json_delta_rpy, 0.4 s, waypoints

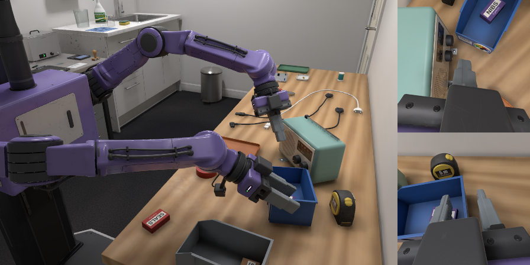R 797 37 79, 83 25 -51, 29 -96 0, 44. L 730 248 111, 45 -36 -82, -81 -55 -20, 0. Camera 841 -512 520, -38 80 -47, 90 43 -1

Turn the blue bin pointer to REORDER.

{"right": {"position": {"x": -15.9, "y": -5.2, "z": 42.4}, "rotation": {"roll": 0.0, "pitch": -0.5, "yaw": 0.0}, "grip": 0.64}, "left": {"position": {"x": -16.1, "y": 13.4, "z": 76.9}, "grip": 0.43}}
